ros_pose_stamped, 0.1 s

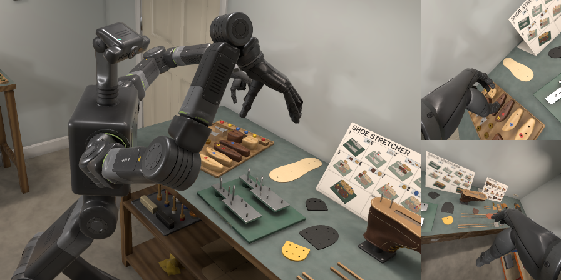R 422 -306 579, 0 0 -100, 100 0 0, 96, tips 15 -12 123, 21 106 124, 4 106 125, -13 107 122, -28 104 102. L 457 388 318, 0 0 -100, -92 -39 0, 34, tips 15 -22 124, 24 -71 125, 6 -71 125, -10 -40 66, -22 -39 60. Base. Camera 212 -1266 1022, 7 88 -47, 100 -5 6
right_pose: {position: {x: 0.4220, y: -0.3056, z: 0.5790}, orientation: {x: -0.707, y: -0.707, z: 0.001, w: 0.000}}
right_gripper: {position: 0.0960}
right_thumb: {thumb_x: 0.0150, thumb_y: -0.0120, thumb_z: 0.1231}
right_index: {index_x: 0.0211, index_y: 0.1056, index_z: 0.1242}
right_middle: {middle_x: 0.0040, middle_y: 0.1063, middle_z: 0.1253}
right_ring: {ring_x: -0.0125, ring_y: 0.1067, ring_z: 0.1216}
right_little: {little_x: -0.0281, little_y: 0.1044, little_z: 0.1022}
left_pose: {position: {x: 0.4571, y: 0.3881, z: 0.3182}, orientation: {x: -0.833, y: 0.554, z: -0.001, w: 0.002}}
left_gripper: {position: 0.0341}
left_thumb: {thumb_x: 0.0153, thumb_y: -0.0220, thumb_z: 0.1244}
left_index: {index_x: 0.0237, index_y: -0.0709, index_z: 0.1254}
left_middle: {middle_x: 0.0058, middle_y: -0.0713, middle_z: 0.1252}
left_ring: {ring_x: -0.0099, ring_y: -0.0401, ring_z: 0.0663}
left_little: {little_x: -0.0216, little_y: -0.0387, little_z: 0.0598}
base: {forward: 0.0000, left: 0.0000, turn_left: 0.000}

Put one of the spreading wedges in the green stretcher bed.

right_pose: {position: {x: 0.4222, y: -0.3057, z: 0.5789}, orientation: {x: -0.707, y: -0.707, z: 0.001, w: 0.000}}
left_pose: {position: {x: 0.4364, y: 0.4450, z: 0.2872}, orientation: {x: -0.856, y: 0.517, z: -0.001, w: 0.001}}
left_gripper: {position: 0.0237}
left_thumb: {thumb_x: 0.0153, thumb_y: -0.0230, thumb_z: 0.1244}
left_index: {index_x: 0.0237, index_y: -0.0719, index_z: 0.1254}
left_middle: {middle_x: 0.0068, middle_y: -0.0713, middle_z: 0.1252}
left_ring: {ring_x: -0.0099, ring_y: -0.0401, ring_z: 0.0653}
left_little: {little_x: -0.0206, little_y: -0.0387, little_z: 0.0598}
